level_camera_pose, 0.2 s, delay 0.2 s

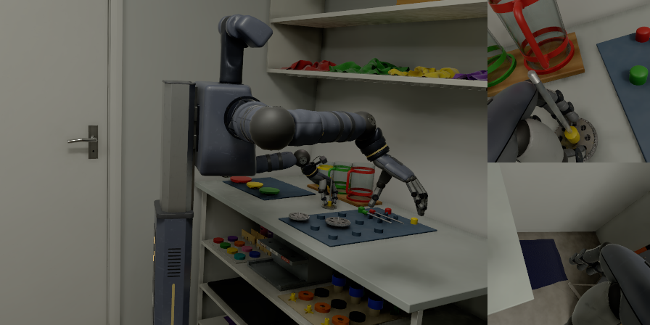R 400 324 1235, 0 100 0, 96 0 -29, 96, tips 15 -12 123, 21 106 124, 4 106 125, -13 107 122, -28 104 102. L 390 537 2072, 22 94 -26, -77 0 -64, 30, tips 15 -25 124, 24 -69 126, 6 -70 126, -10 -40 64, -21 -39 58. Base. Camera 565, 1 19 98, 100 -5 0
R600581559500600500596500471096t500500500i500500500m500500500r500500500l500500500 L597634768522594474423500436030t500500500i500500500m500500500r500500500l500500500 B500500500

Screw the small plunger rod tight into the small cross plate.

L597634768534594495486500401029i500499500r500500502l500500502
